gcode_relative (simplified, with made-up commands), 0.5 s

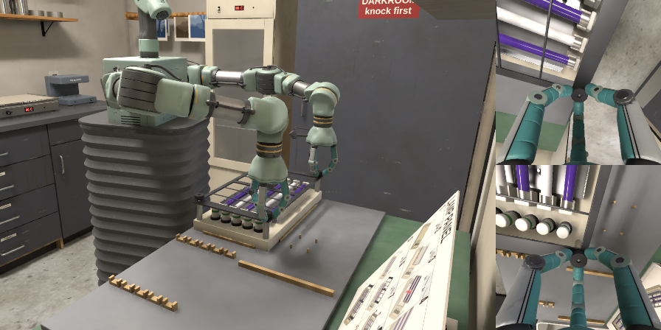R 517 -380 962, -1 1 -100, 83 -56 -1, 22, tips 0 -19 147, 18 9 147, -15 9 147. L 617 -18 965, 0 0 -100, -55 83 0, 21, tips 0 20 147, 14 -10 147, -16 -9 147. Base. Camera 675 -1228 1359, -23 93 -30, 97 24 2

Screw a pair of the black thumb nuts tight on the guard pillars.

T1 G91 G1 X-0.5 Y0.4 Z0.0 A-0.3 B0.1 C-62.7 S4.6
T1 M100 (thumb) 0.0 10.4 -5.4
T1 M100 (index) -11.3 -6.8 -8.3
T1 M100 (middle) 11.5 -5.2 -7.4
T2 G91 G1 X0.7 Y0.5 Z0.8 A-0.1 B0.1 C-60.8 S4.9
T2 M100 (thumb) 0.0 -6.4 -3.1
T2 M100 (index) -8.4 4.8 -5.6
T2 M100 (middle) 6.8 5.4 -5.8
